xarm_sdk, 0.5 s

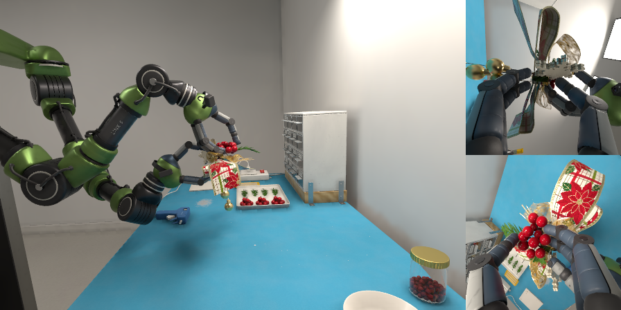R 763 -139 274, 45 -3 -89, -73 -59 -35, 41, tips 0 -48 145, 12 9 146, -12 11 148. L 727 -119 243, 96 14 23, -24 11 96, 38, tips 0 28 145, 12 -27 147, -12 -27 146. Camera 808 -790 364, -3 99 -17, 100 2 -6
right.set_servo_cartesian([763.3, -139.0, 273.5, -158.9, -16.4, -57.3])
right.set_gripper_position(274)
right.move_thumb(0.0, -47.8, 145.5)
right.move_index(11.5, 8.7, 145.7)
right.move_middle(-11.5, 11.4, 147.6)
left.set_servo_cartesian([727.2, -119.5, 242.9, 76.9, 7.9, 96.3])
left.set_gripper_position(255)
left.move_thumb(0.0, 27.9, 145.4)
left.move_index(11.5, -26.7, 146.6)
left.move_middle(-11.5, -27.2, 146.4)

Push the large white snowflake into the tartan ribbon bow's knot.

right.set_servo_cartesian([763.4, -139.2, 273.5, -158.8, -16.4, -57.3])
right.set_gripper_position(171)
right.move_thumb(0.0, -41.7, 145.5)
right.move_index(11.5, 6.8, 145.2)
right.move_middle(-11.5, 4.7, 145.3)
left.set_servo_cartesian([737.2, -118.9, 244.1, 77.2, 10.1, 95.8])
left.set_gripper_position(241)
left.move_thumb(0.0, 27.0, 145.1)
left.move_index(11.5, -26.5, 146.3)
left.move_middle(-11.5, -25.9, 147.1)
